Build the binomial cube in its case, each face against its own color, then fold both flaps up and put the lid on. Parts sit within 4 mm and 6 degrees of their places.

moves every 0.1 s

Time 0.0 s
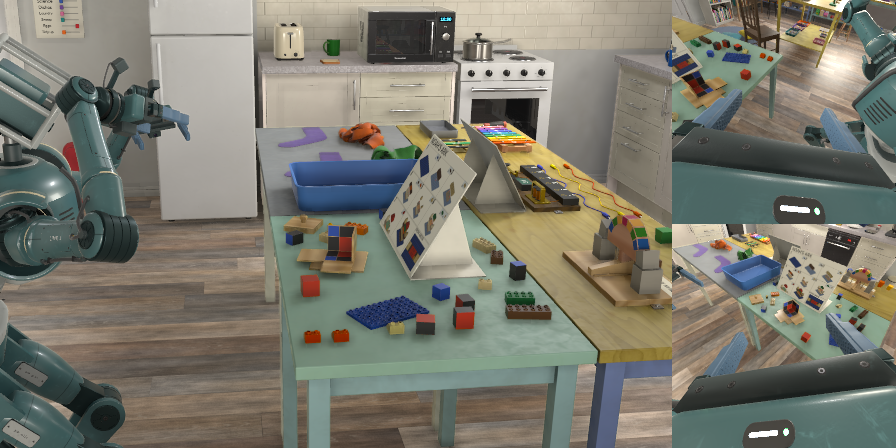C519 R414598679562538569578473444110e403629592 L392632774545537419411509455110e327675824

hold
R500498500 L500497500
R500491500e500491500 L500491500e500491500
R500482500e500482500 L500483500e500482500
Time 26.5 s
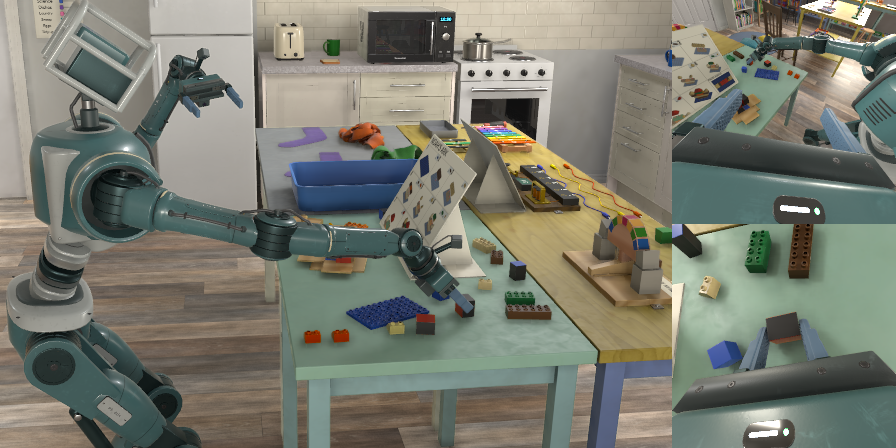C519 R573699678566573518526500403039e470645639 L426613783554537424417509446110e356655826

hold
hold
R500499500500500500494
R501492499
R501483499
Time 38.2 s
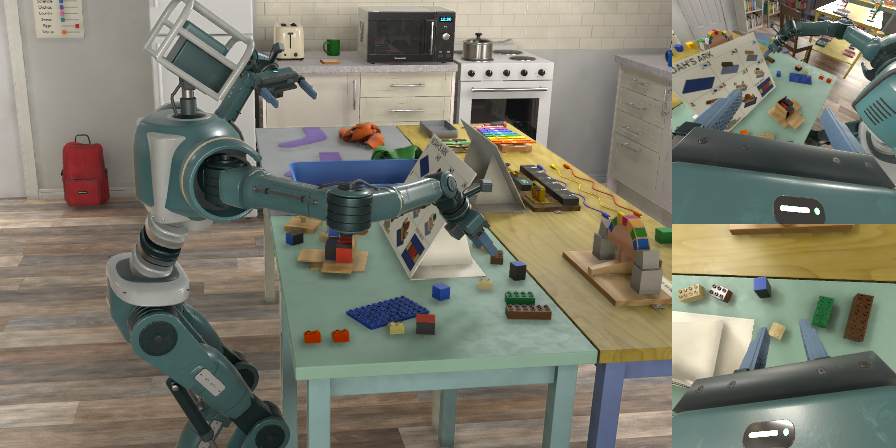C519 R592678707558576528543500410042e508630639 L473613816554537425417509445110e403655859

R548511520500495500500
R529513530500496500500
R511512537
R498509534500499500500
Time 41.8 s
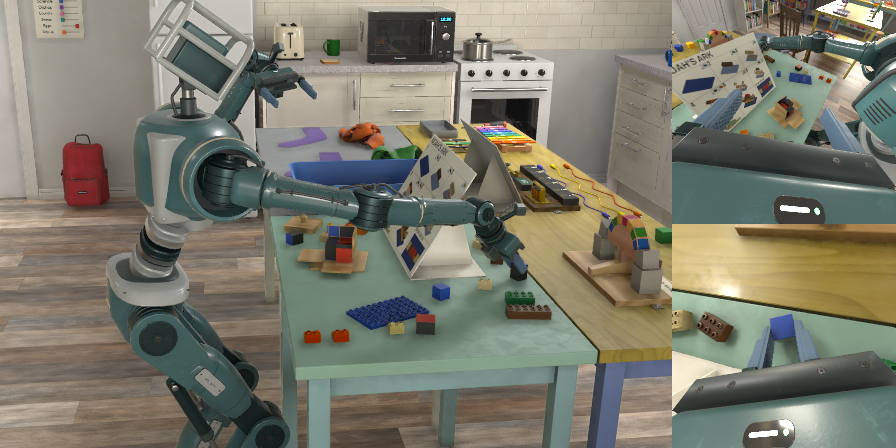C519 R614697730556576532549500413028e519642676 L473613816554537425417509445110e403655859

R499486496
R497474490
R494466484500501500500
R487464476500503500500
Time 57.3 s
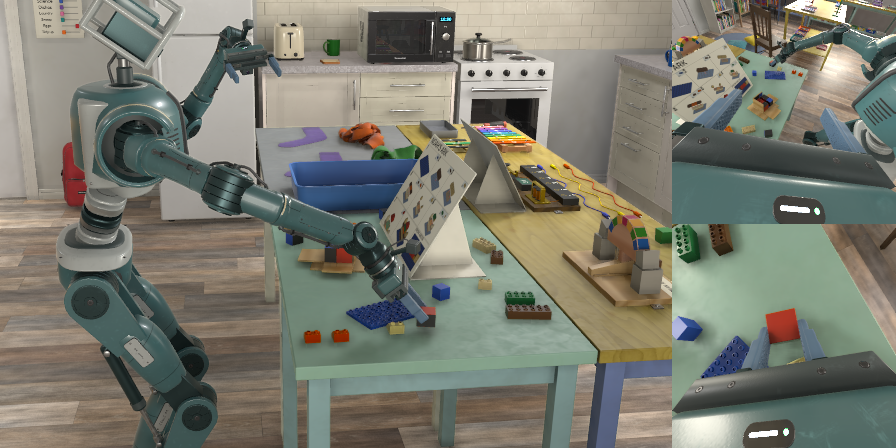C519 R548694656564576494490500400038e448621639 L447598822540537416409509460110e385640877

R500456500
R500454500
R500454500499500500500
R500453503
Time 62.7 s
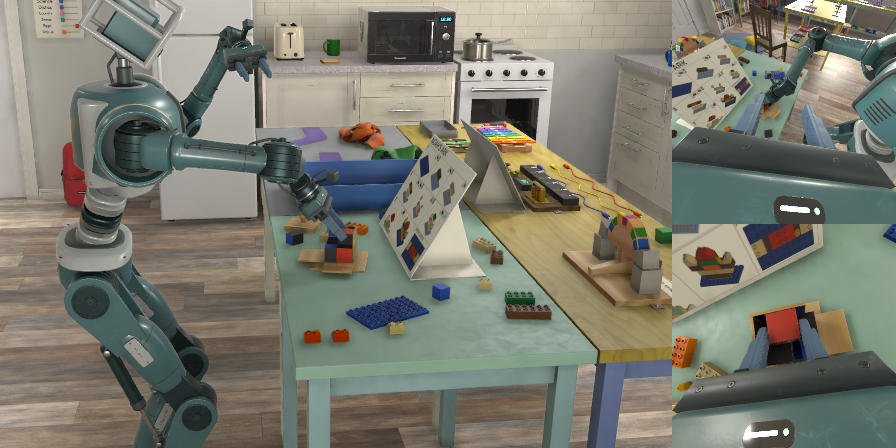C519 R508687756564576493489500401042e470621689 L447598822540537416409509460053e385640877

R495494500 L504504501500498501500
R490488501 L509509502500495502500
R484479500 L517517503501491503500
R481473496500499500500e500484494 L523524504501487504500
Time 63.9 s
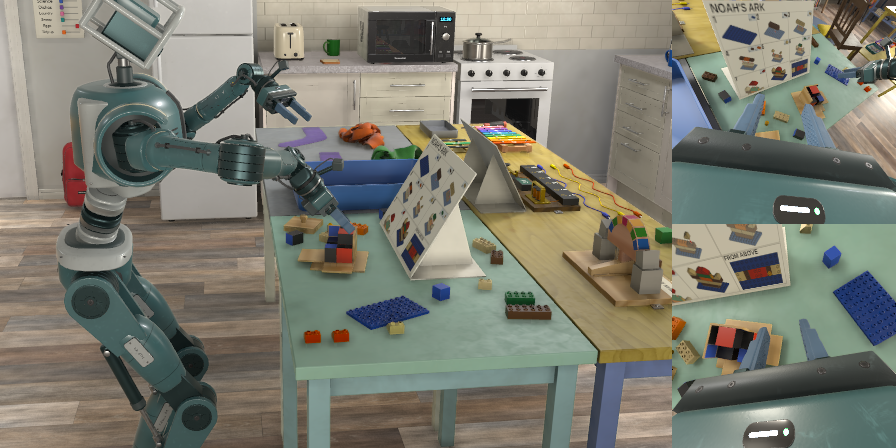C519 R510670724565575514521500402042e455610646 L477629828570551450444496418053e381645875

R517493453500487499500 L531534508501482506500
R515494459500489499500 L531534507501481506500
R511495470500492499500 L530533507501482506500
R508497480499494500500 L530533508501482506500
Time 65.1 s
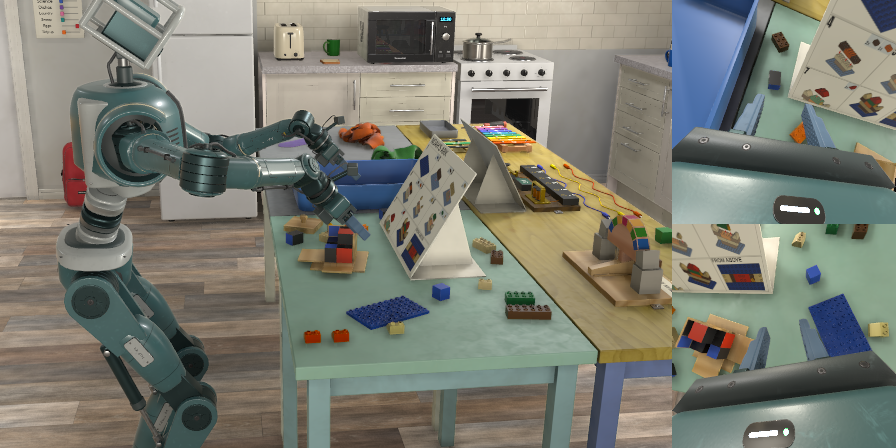C519 R516667704562574526538500408042e439611631 L513671837569572511520496402053e410657855

L525530506501484506500e527496478
Re501496501 L522526506501485505500e525488485
L516519506501489503500e519488490
L511513504501493502500e513491493
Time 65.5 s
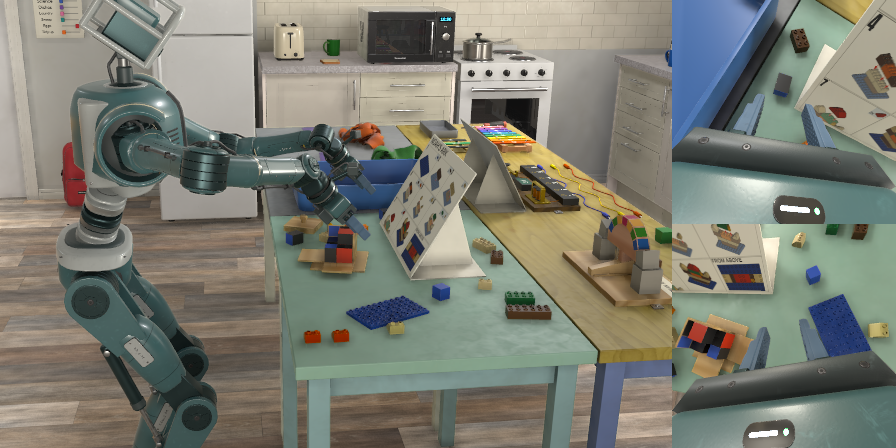C519 R517667704562574526539500408042e439609631 L523683839559576526541500409053e420654847

L505507501500496501500
hold
hold
hold
hold
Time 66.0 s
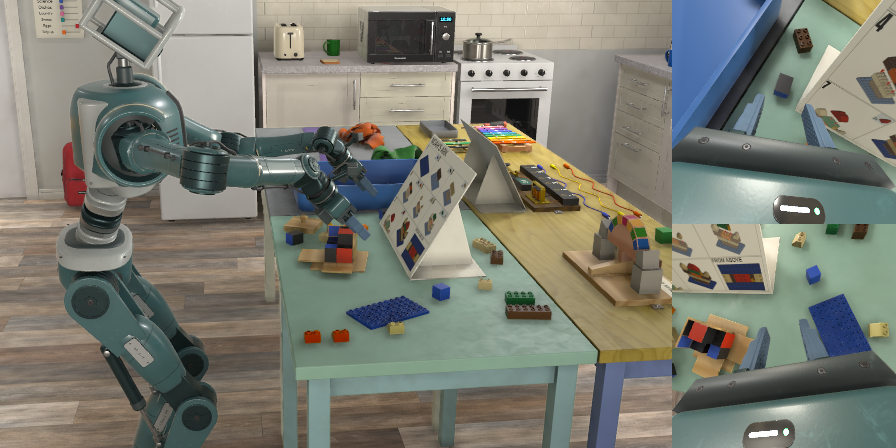C519 R516667704562574526539500408042e439610631 L524684839558576528543500410053e421653846

L504506503500501500491e502496502
L509512506e505491502
L515519509500501501500e508488499
L518523510500502500500e511490494
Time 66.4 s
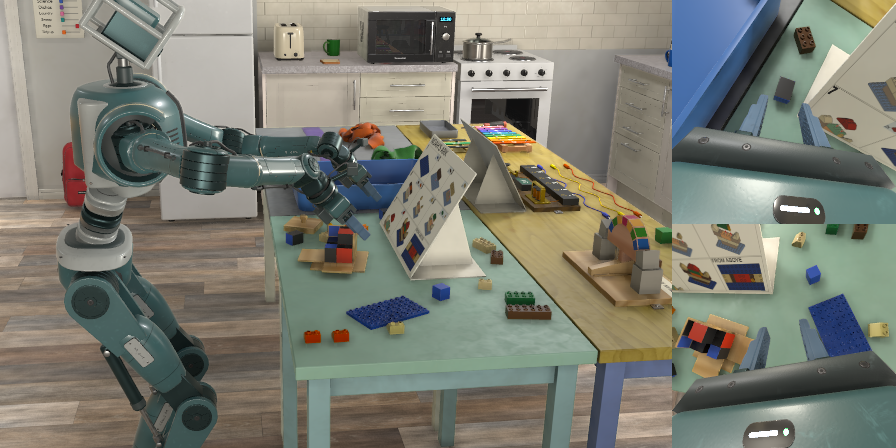C519 R516667704562574526538500408042e439610631 L528690842558577527542500409044e423650846

L519525511
L517523509500502500500
L514519507e512493488
L510513505e510493492
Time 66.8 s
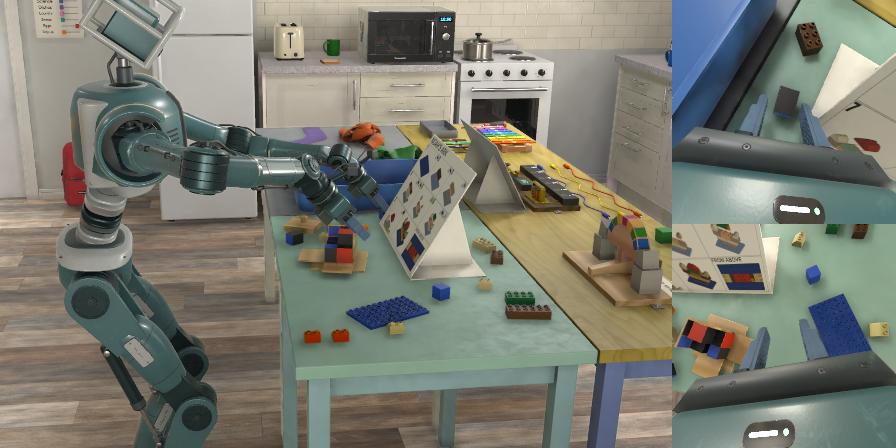C519 R516667704562574526538500408042e439610631 L535699845559577525540500408044e428648841

L506506503e505496495
hold
L500500500
hold
L500501500500500500480
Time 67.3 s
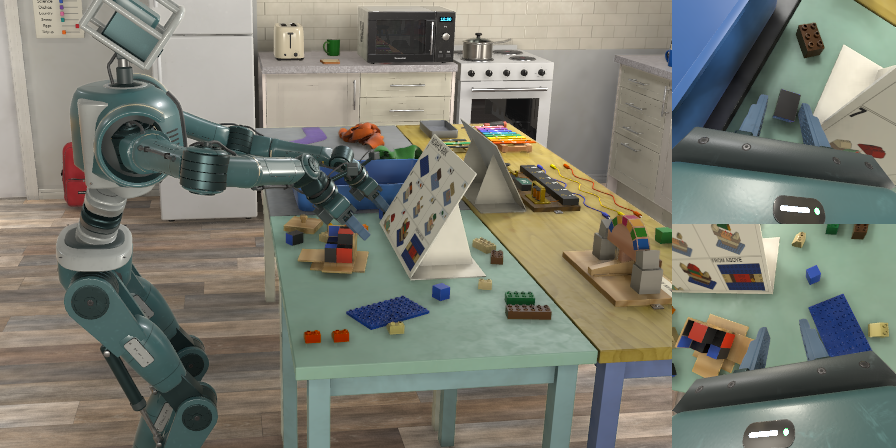C519 R516667704562574526539500408042e439610631 L536700846559577525540500408044e430647840

L500500500
hold
hold
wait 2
L500499500500500500494
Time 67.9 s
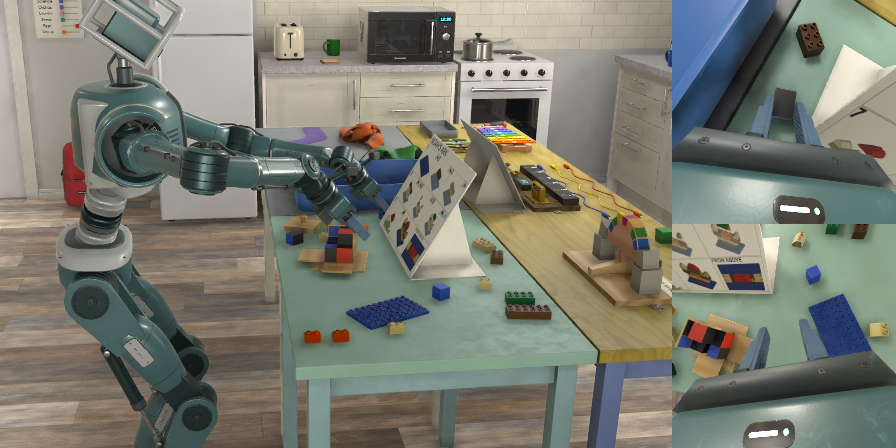C519 R516667704562574526538500408042e439610631 L536700846559577525540500408028e430647840

L498493499
L495485498
L491474497
L487465494
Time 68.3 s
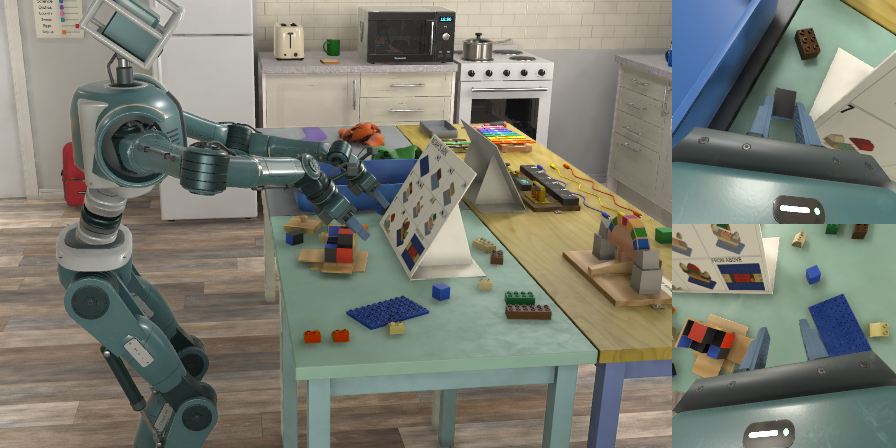C519 R516667704562574526539500408042e439610631 L534694845559577525540500408028e428646844

L485459486
L483459477
L481466465500502500500
L481477457500504500500
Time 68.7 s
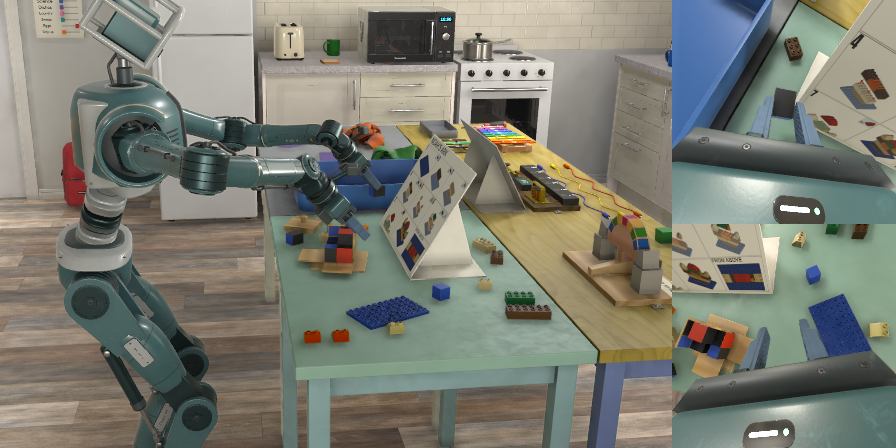C519 R516667704562574526539500408042e439610631 L527678836560576525539500408028e425643850

L481489451500507501500
L481497446500509501500
L481501444500509500500
L482502445500509500500
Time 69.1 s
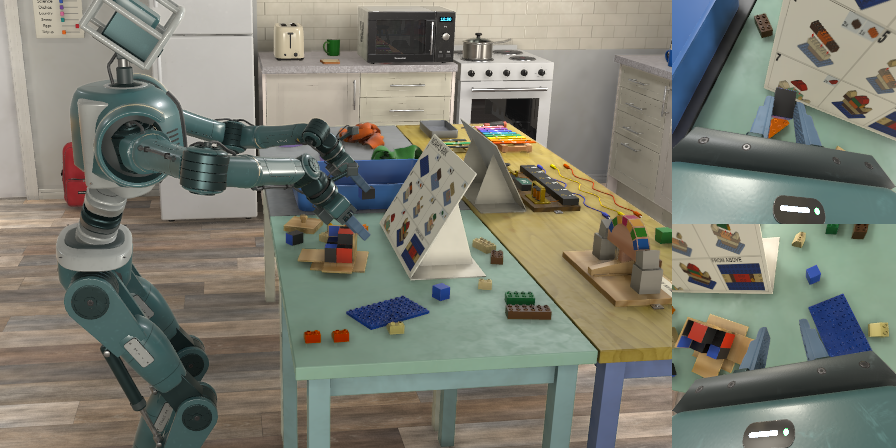C519 R516667704562574526538500408042e439610631 L519675815562576519528500404028e425645848

L482502445500510501500
L481502446500510501500
L481502445500510500500
L481503446500509500500
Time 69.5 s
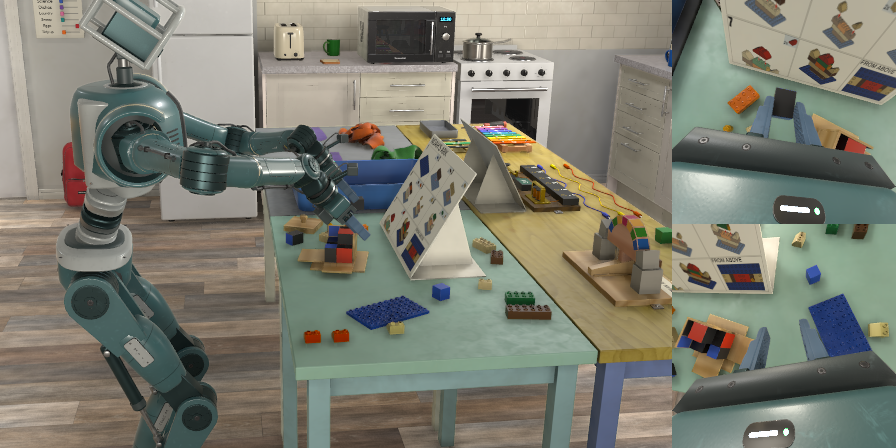C519 R516667704562574526538500408042e439610631 L512675795563577511517500401028e428648842

L481502445500509500500
L481502446500510500500
L481502446500510500500
L481502447500509501500e512494479
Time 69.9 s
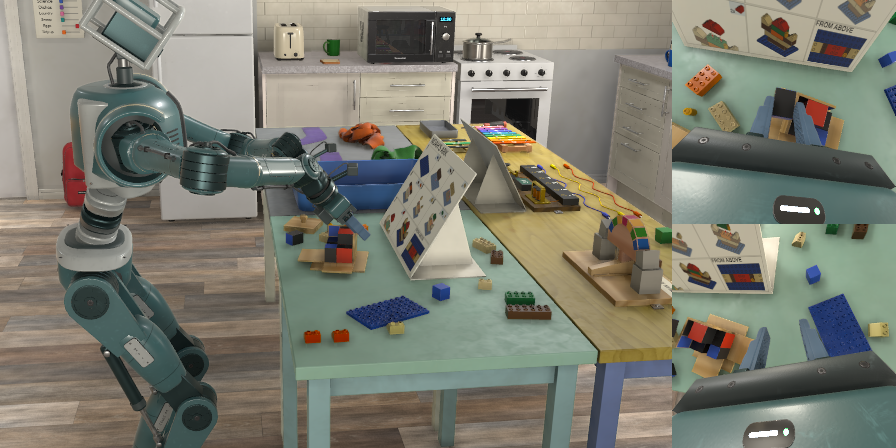C519 R516667704562574526538500408042e439610631 L503676770564577501501500400028e431651833

L482501449499509500500e513490479
L485501456500508500500
L488502467500506500500
L492501478500504500500e505496488
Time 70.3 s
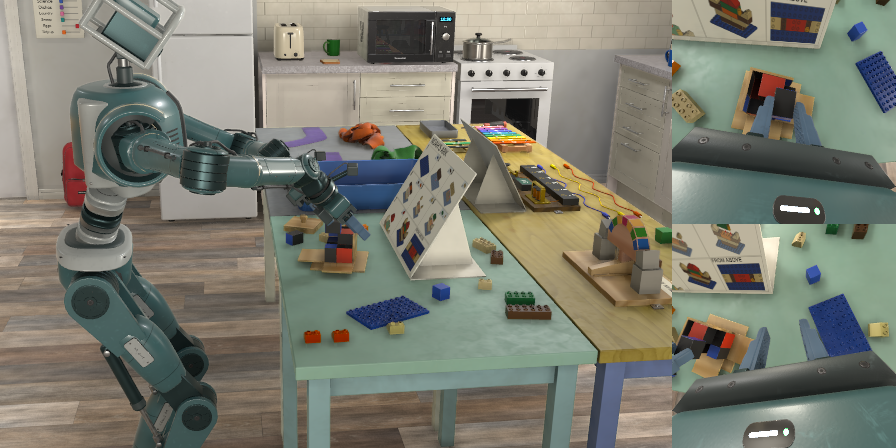C519 R516667704562574526538500408042e439610631 L496677752564577494490500400028e435648824

L496500489e504494496
hold
hold
hold
hold
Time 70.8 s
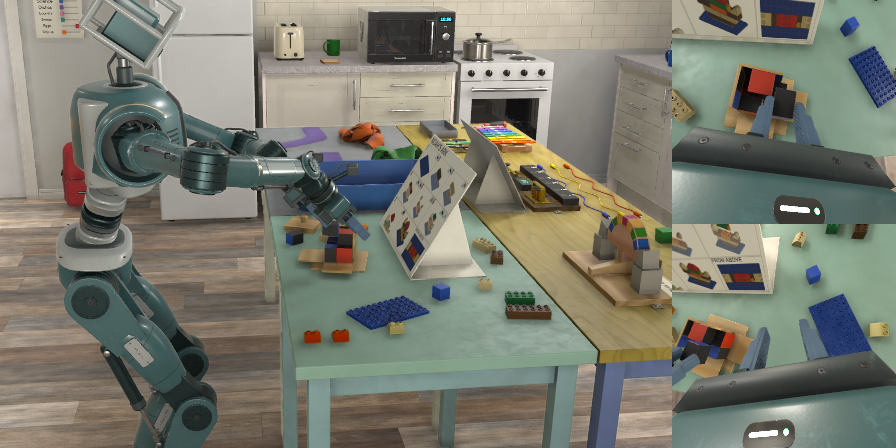C519 R516667704562574526539500408042e439610631 L495677749564577493489500401028e436647823

hold
L505504497
L511509493
L515515492e504497490
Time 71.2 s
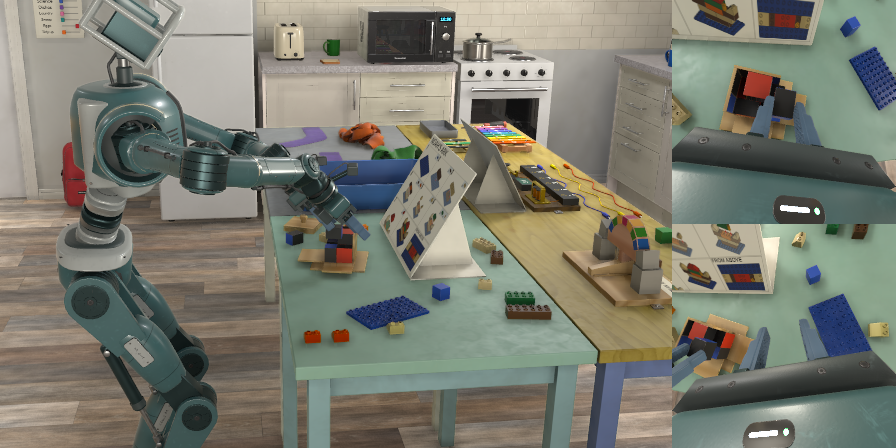C519 R516667704562574526538500408042e439610631 L498679747564577493489500401028e437647821

L517518495e505493493
L515515503e503494499
L511510508
L506506510
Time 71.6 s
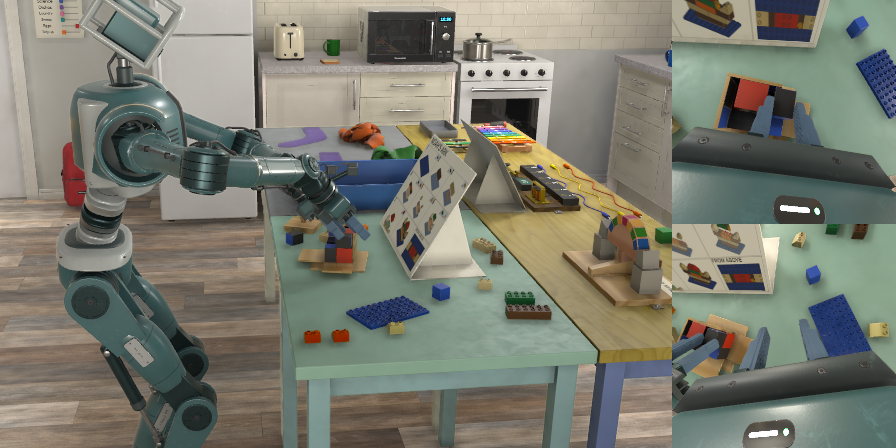C519 R516667704562574526539500408042e439610631 L504684748564577493489500401028e438645820

L504505508
L502503505
hold
hold
hold
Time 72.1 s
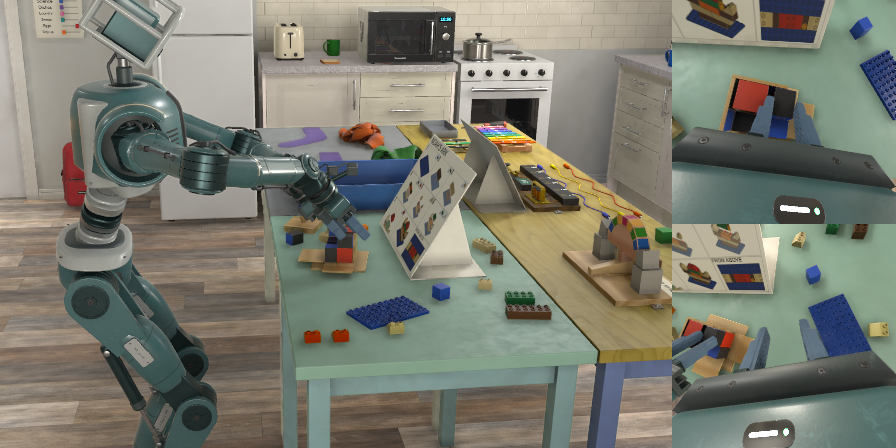C519 R516667704562574526538500408042e439610631 L504685750564576492488500401028e437646822

L500502501500499500510
L500502501500499500504
hold
hold
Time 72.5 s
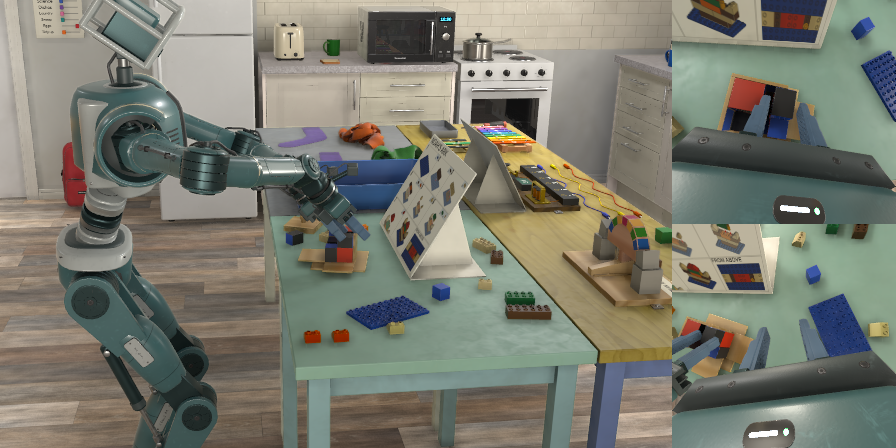C519 R516667704562574526539500408042e439610631 L505686750564576493489500401038e437646822

hold
hold
hold
hold
L497496500
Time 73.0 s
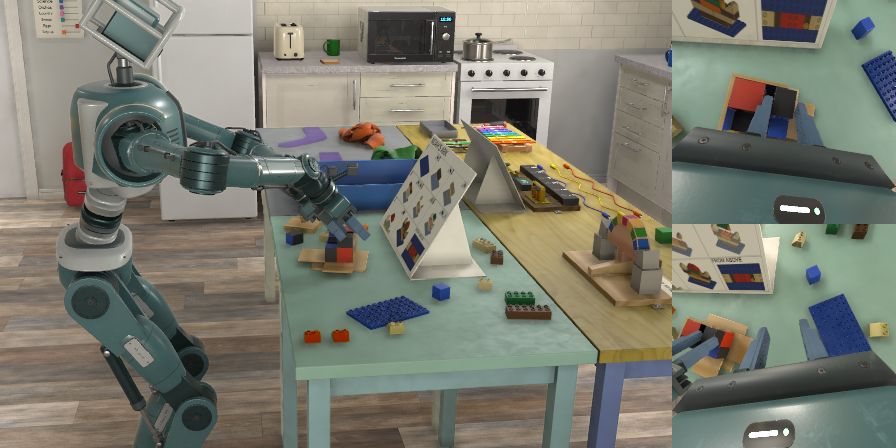C519 R516667704562574526539500408042e439610631 L504686750564576493489500401032e437646822

L493491500
L486483502
L478476504500501501500
L472478513501505501500
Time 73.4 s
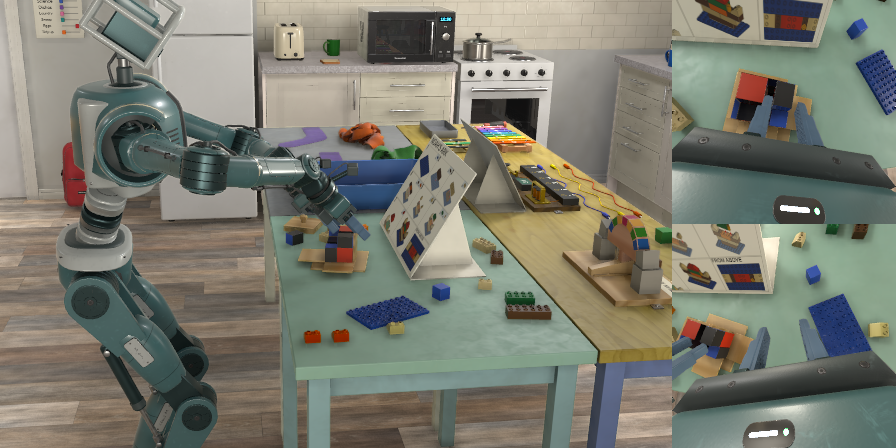C519 R516667704562574526539500408042e439610631 L499679751564577492489500401032e437644825

L469490527501511501500
L469502539500515501500
L470509545500518501500
L470513546500519501500
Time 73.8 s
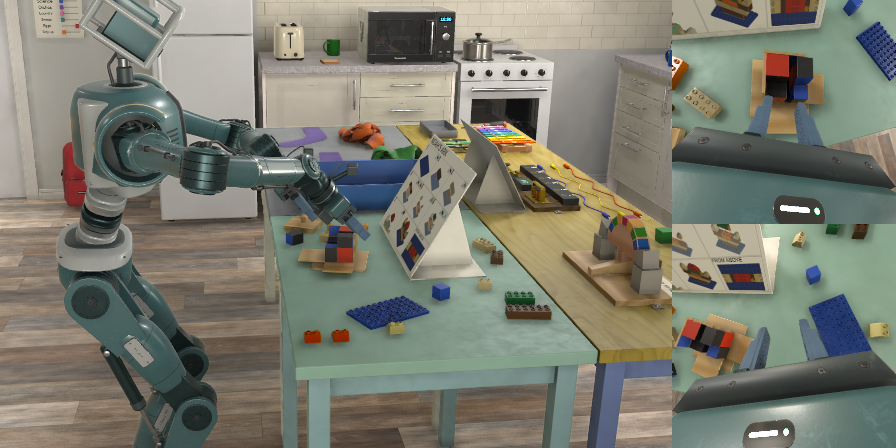C519 R516667704562574526539500408042e439610631 L486678765561577481470500405032e428644845

L470513547501519501500
L470513547501519501500e450486553
L471513546500519501500e448481547
L472512544500518501500e449479539
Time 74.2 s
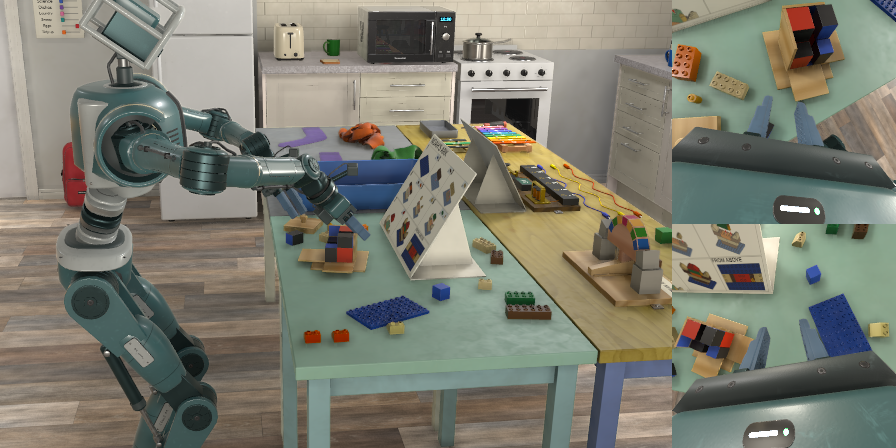C519 R516667704562574526539500408042e439610631 L474683784553578466445500417032e407639868

R500500500 L474511542500516501500
L479509535501513501500
L485507524501510500500
L491504514500506500500
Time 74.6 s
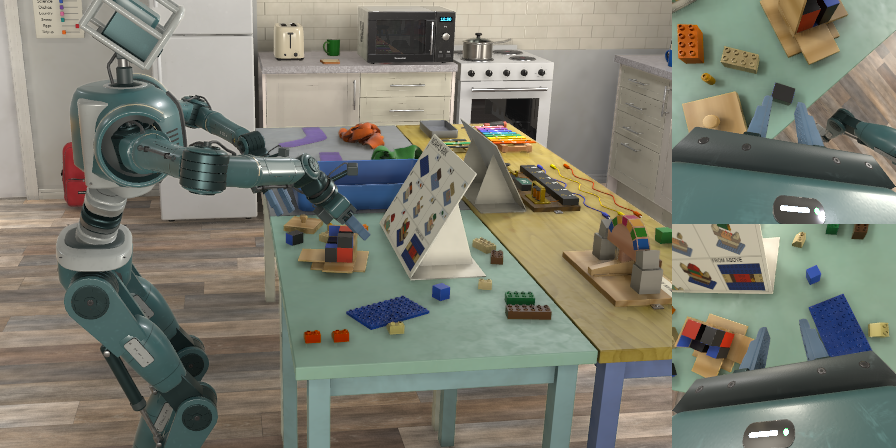C519 R516667704562574526539500408042e439610631 L465687798544578456430500429032e391632878

hold
hold
hold
hold
hold
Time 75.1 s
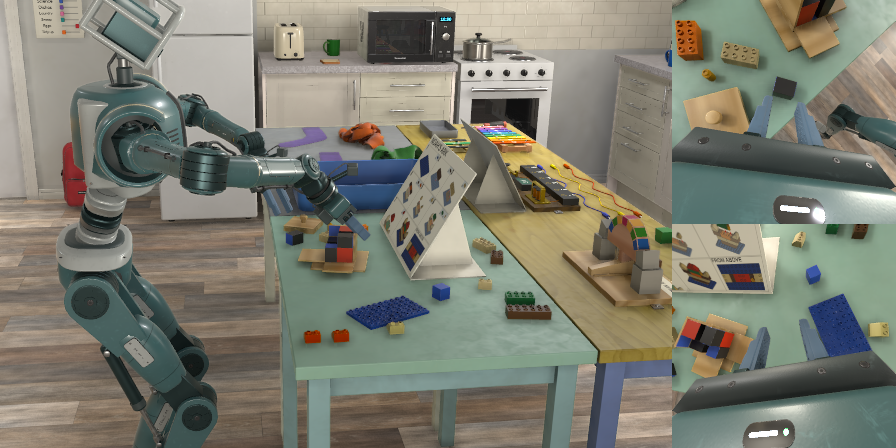C519 R516667704562574526538500408042e439610631 L464687800543578455428500430032e389631878

L502505498501501500525
L505512495
L509519490500502500500
L511522487500502500500
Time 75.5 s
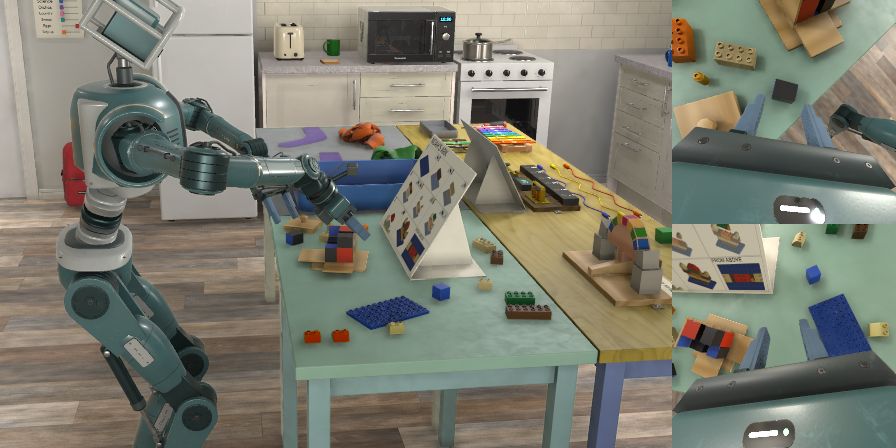C519 R516667704562574526538500408042e439610631 L467693797542578455427500432056e392634877

L511523487500502500500
L511522489500502500500
L509517491
L506512493
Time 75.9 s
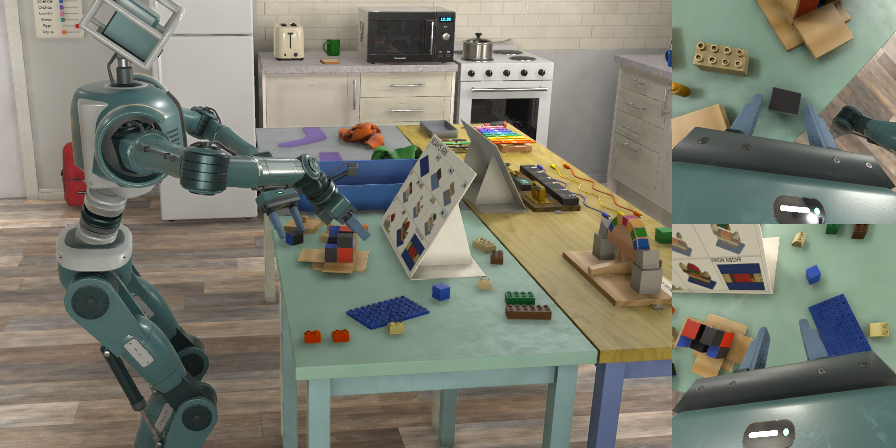C519 R516667704562574526538500408042e439610631 L470701793541579454425500434057e398639872

L503506497
L501502499
hold
hold
L500500500500500500477
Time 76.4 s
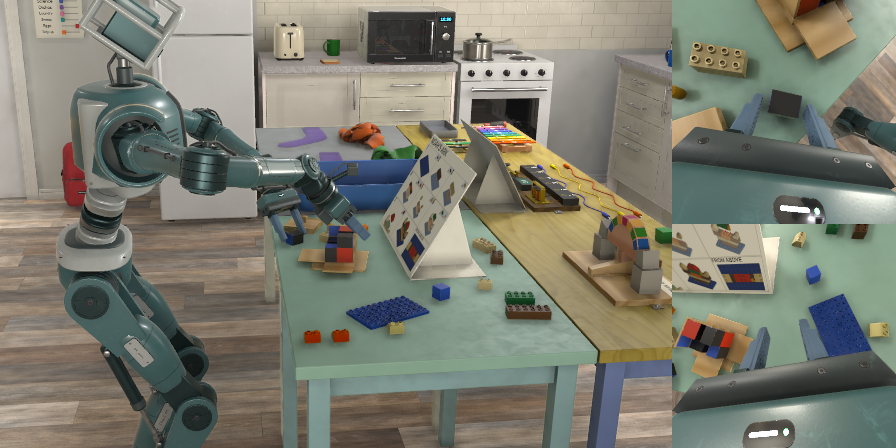C519 R516667704562574526539500408042e439610631 L471702792541578454425500434057e399641872

hold
hold
hold
hold
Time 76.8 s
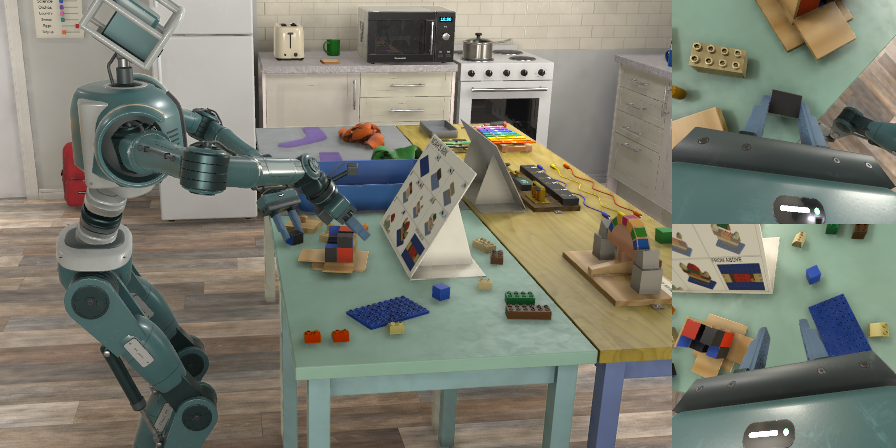C519 R516667704562574526539500408042e439610631 L471702792541578454425500434038e399641871

hold
L500499500500500500494
L500492500e501493502
L500483500
L500471499
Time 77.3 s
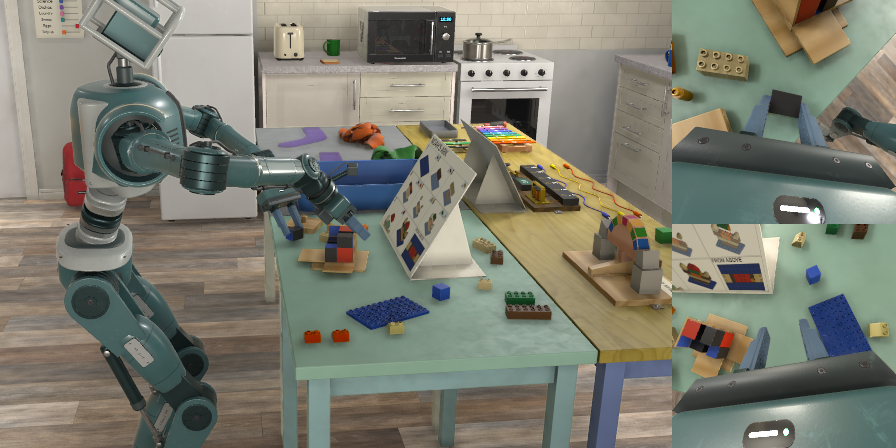C519 R516667704562574526538500408042e439610631 L471698792541579454425500434038e400638872

L501463496500498500500
L506465486500492500500
L510474476500485501500
L513484469500482500500
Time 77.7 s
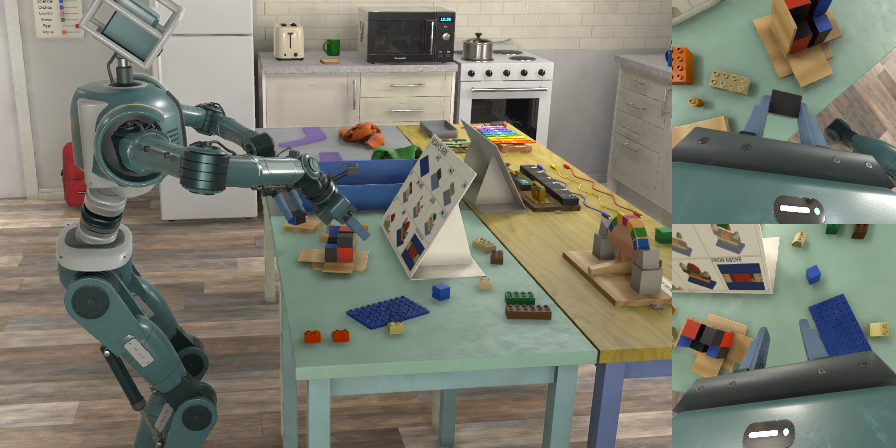C519 R516667704562574526538500408042e439610631 L474685785547579460436500423038e404636870

L514490468500481500500e535512473
L514494469500480500500e535513469
L514493469500480500500e535512465
L514493468499480499500
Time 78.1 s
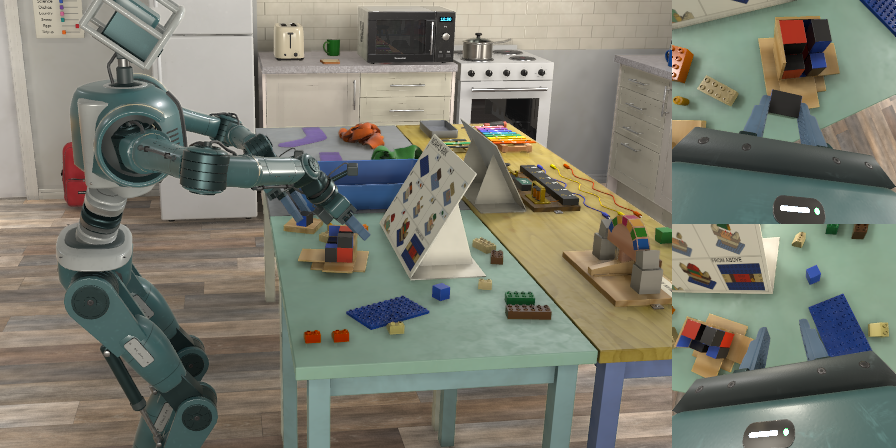C519 R516667704562574526538500408042e439610631 L480682772556579475459500409038e419642858

L513493469500480499500
L512494472500482500500
L510494474500484500500
L507496481500487500500
